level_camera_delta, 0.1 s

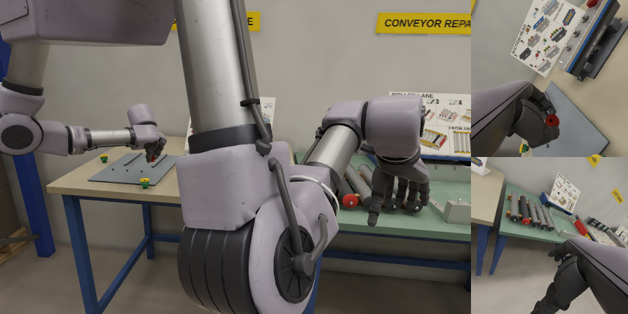R 301 278 495, 0 100 0, 71 0 71, 96, tips 15 -12 123, 26 105 124, 5 106 125, -16 106 122, -40 102 103. L -298 353 977, -33 92 21, -29 12 -95, 20, tips 15 -29 124, 22 -64 125, 5 -64 125, -12 -43 56, -28 -40 51. Base. Camera 444, 1 33 94, 100 -2 0

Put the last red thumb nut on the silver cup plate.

R500500500500500500500t500500500i500500500m500500500r500500500l500500500 L531482520496455490486t501484496i499507498m500508497r500501500l500500500 B500500500
